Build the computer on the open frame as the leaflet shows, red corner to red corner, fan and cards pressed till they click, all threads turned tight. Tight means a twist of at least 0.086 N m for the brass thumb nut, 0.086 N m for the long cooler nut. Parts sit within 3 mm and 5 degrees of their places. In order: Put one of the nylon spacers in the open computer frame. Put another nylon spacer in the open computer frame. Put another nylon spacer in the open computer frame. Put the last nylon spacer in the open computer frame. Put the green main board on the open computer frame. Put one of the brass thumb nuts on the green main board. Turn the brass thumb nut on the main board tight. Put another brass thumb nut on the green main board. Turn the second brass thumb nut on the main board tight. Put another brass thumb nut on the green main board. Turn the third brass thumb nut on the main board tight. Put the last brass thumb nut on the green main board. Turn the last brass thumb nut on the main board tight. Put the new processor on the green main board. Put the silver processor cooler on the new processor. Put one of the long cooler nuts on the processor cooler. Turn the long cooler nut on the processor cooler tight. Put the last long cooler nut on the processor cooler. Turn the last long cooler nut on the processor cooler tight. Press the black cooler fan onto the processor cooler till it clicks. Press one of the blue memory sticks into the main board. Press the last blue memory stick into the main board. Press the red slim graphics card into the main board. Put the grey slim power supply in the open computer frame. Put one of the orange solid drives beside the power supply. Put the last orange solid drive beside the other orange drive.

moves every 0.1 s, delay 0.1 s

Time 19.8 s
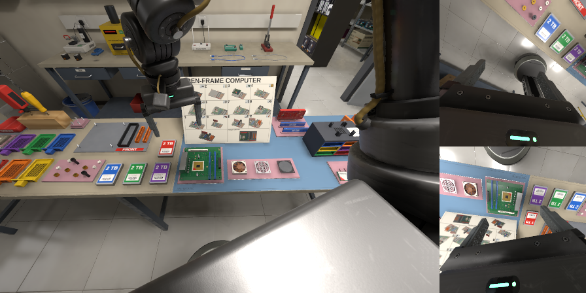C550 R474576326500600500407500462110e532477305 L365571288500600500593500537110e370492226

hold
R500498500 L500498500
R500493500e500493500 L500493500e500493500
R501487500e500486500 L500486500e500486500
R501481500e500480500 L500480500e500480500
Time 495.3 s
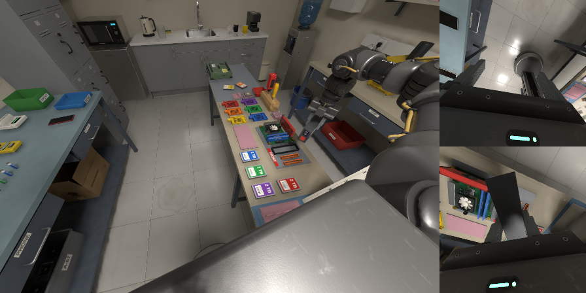C550 R618626383500600500571501429040e626544325 L365570289500600500593500537110e370492226

R496501500500503500500
R494504498500507500500
R489511496500513500500
R483519497500518500500
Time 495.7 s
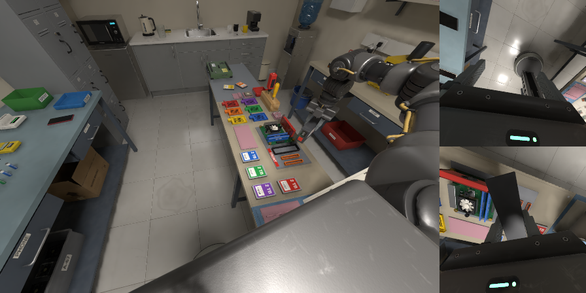C550 R617629383500600500565500424040e626545325 L365570288500600500593500537110e370492226

R478525499500522500500
R477528499500523500500
R479528498500521500500
R483528497500518500500
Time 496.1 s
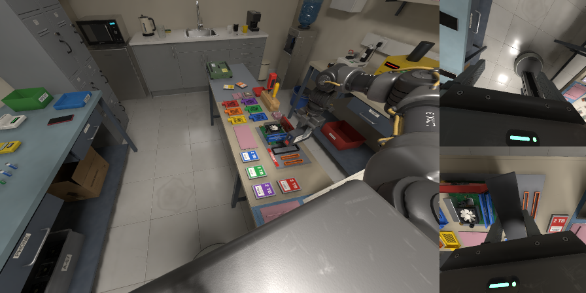C550 R608641383500600500538500407040e624550327 L365570288500600500593500537110e370492225

R488524498500513500500
R491521498500510500500
R494515499500506500500
R497508500
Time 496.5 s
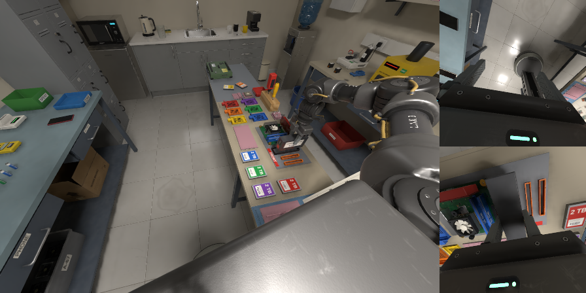C550 R603653382500600500520500402040e621556330 L365570288500600500593500537110e370492226

R499501500500501500500
R499498499 L499500498
hold
hold
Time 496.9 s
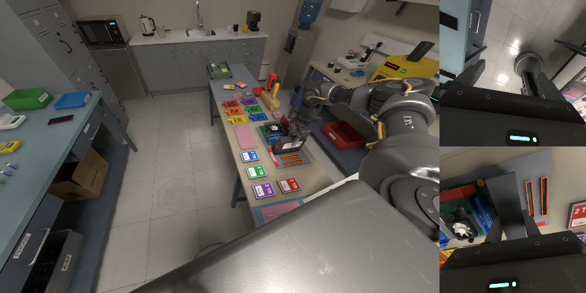C550 R602655383500600500518500402040e620557331 L365570288500600500593500537110e370492226

hold
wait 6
R500496498
hold
hold
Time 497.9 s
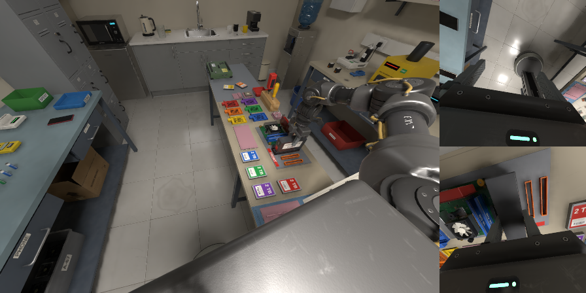C550 R603654382500600500519500402040e620557331 L365570288500600500593500537110e370492226

hold
R499498501
R497499502500499502500
R496500503499499504500
R497499502
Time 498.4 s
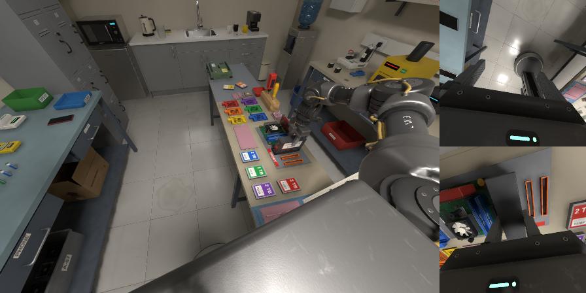C550 R602655383499600500519500402040e620558331 L365570288500600500593500537110e370492226

R498498501500500501500
R499498500
R500500499
R499501499
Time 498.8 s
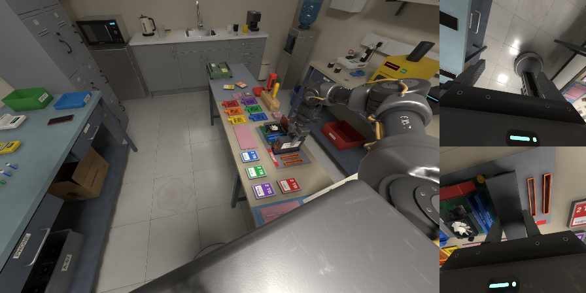C550 R601656384496600499519500402040e619558332 L365570288500600500593500537110e370492226

R499501499
hold
hold
R501497499
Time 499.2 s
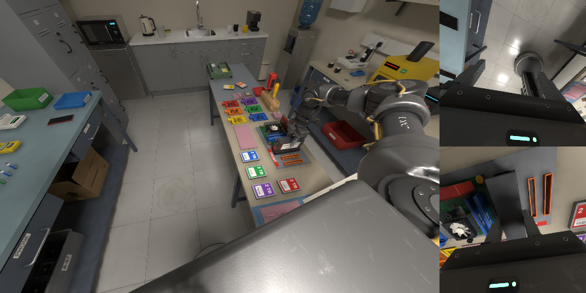C550 R601657384496600499519500402040e619559332 L365570288500600500593500537110e370492226

R503497500
R503497500
hold
R501497499
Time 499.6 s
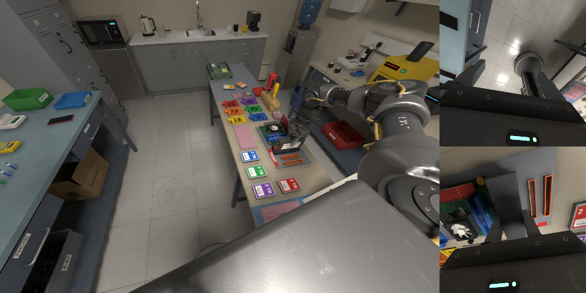C550 R602657384496600499519500402040e619559332 L365570288500600500593500537110e370492226

R501499499
R501500499
R501502499
R501502499
R500503499500500498500
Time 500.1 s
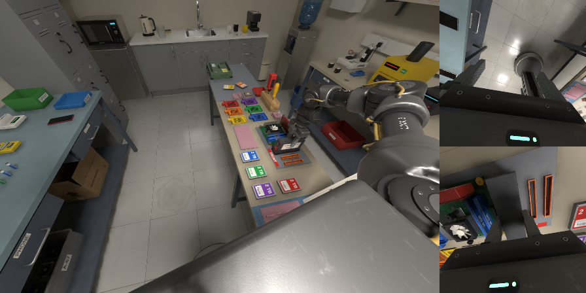C550 R602658384496600499519500402040e619560332 L365570288500600500593500537110e370492226

R499502499501500497500
R498502499501500497500
R499501499500500498500
R499500499500500498500
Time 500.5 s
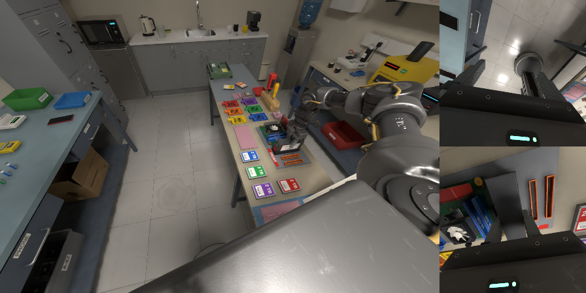C550 R602660384499600500519500402040e618560332 L365570288500600500593500537110e370492226

R499500499e498497501
R499499499e498496502
R499498499
hold
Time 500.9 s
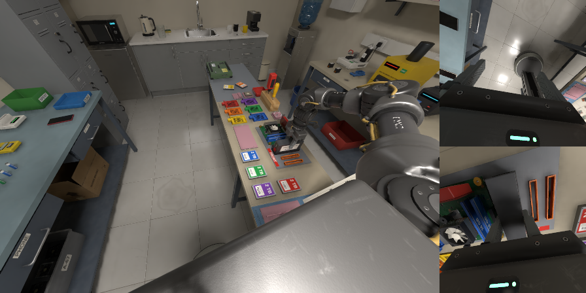C550 R602661384501600500519500402040e617560333 L365570288500600500593500537110e370492226

hold
R499501499500500500510
R499500499
hold
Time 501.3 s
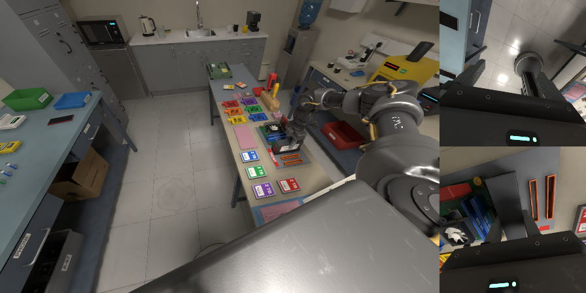C550 R601661384501600500519500402047e617560334 L365570288500600500593500537110e370492226

hold
R501498500
R501483500
R500468500
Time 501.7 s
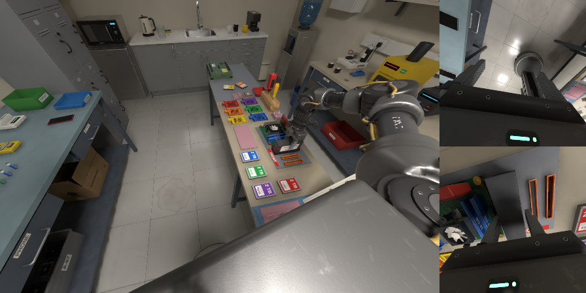C550 R602660384501600500519500402050e617560333 L365570288500600500593500537110e370492226

R501463502500498500500
R503467505500496500500
R507474512500491500500
R511479519499487500500
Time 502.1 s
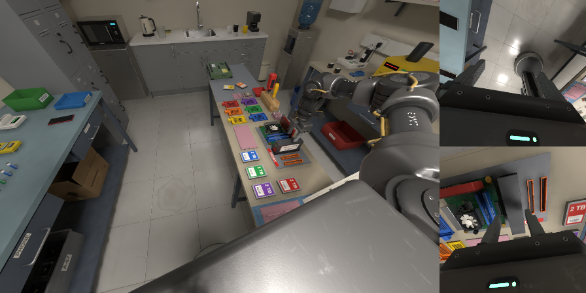C550 R603646386500600501524500403050e620554332 L365570288500600500593500537110e370492226

R515485525499483500500
R518489530500479500500
R518493530500479500500 L500500500
R516496526500481500500
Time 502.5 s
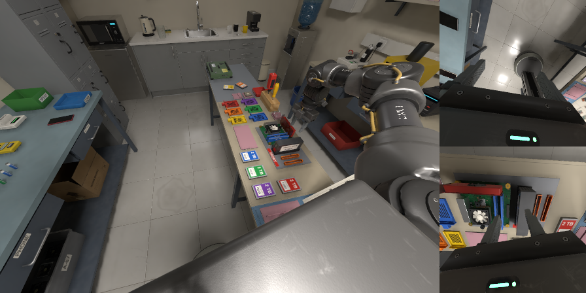C550 R609640397500600500549500413050e612551337 L365570288500600500593500537110e370492226

R510498519500486500500
R507499512501491499500
R504499506501496499500
hold
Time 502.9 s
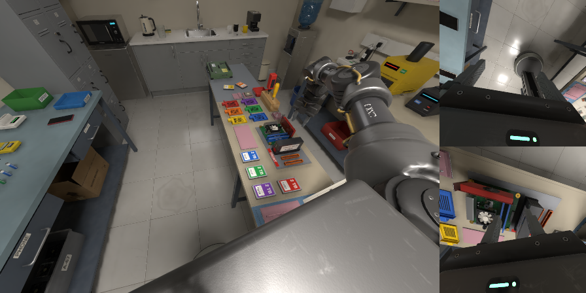C550 R614639404500600500564500423050e598554344 L365570288500600500593500537110e370492226

R500500501
hold
L499500500
hold
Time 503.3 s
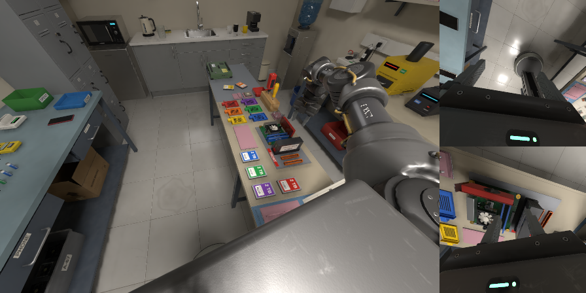C550 R614639404500600500564500423050e596555345 L365570288500600500593500537110e370492226

hold
R501500499
hold
R502500499
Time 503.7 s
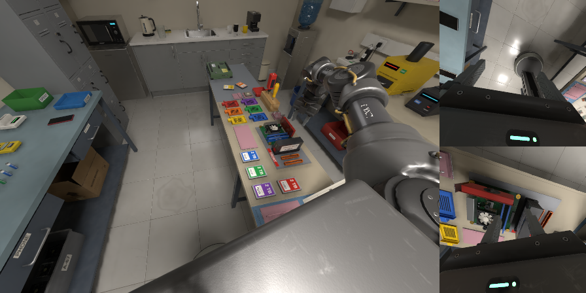C550 R614639404500600500564500423050e597555345 L365570288500600500593500537110e370492226

R501500500
hold
R499500500
L500500500 B498500498
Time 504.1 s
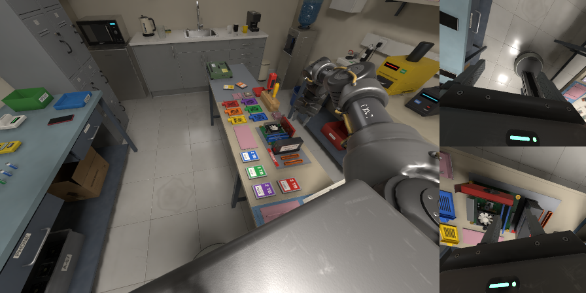C550 R614639404500600500564500423050e597555345 L365570288500600500593500537110e370492226

B493500492
B485500482
B478501472
R504499496 L504497497 B471501463
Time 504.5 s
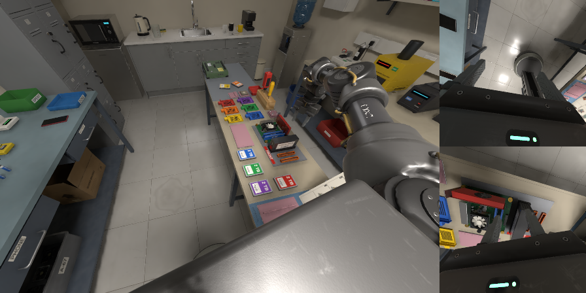C550 R614639404501600500564499423050e596555346 L365571288501600500593500537110e371492225

R505499497 B464501456
L503499499 B457502448
R501499498 B452503439
B448503434
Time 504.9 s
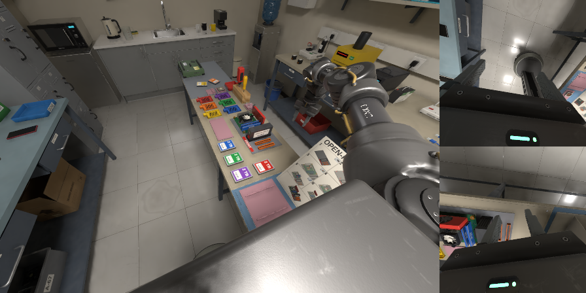C550 R615639404500600500564500423050e593555349 L366570289500600500593500537110e369492225

R501499498 L500499499 B443504429
B440504426
B437505422
L500500498 B435505420
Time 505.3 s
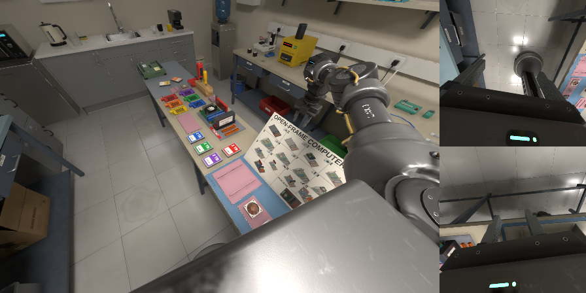C550 R615639403500600500564500423050e592555350 L365570289500600500593500537110e369492225

R500498498 B434505419
B434505420
B436505421
B438505423
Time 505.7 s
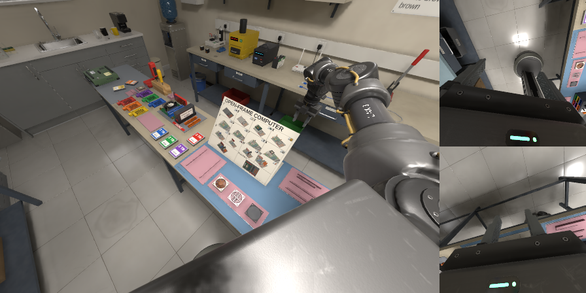C550 R615639404500600500564500423050e592555351 L366570289500600500593500537110e368492226

B441504428
B445504433
R498499500 B450504438
B454503443
